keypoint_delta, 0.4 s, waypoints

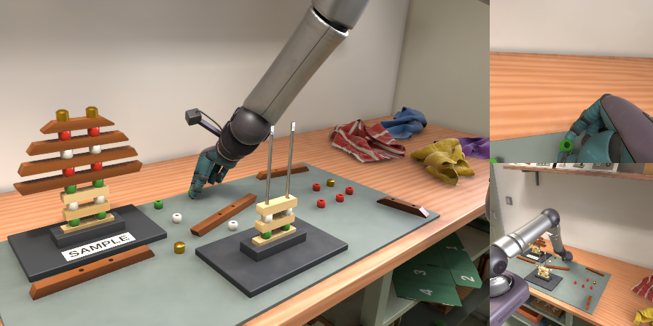R -99 370 849, -42 90 -7, -16 0 99, 5, tips 15 33 125, 15 62 125, 6 44 74, -10 40 65, -22 39 59. Base. Camera 394, 1 33 94, 100 -4 0

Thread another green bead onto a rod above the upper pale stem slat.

R503474486498501511502501501t500504499i500496499m500500495r500500496l501501497 B500500500
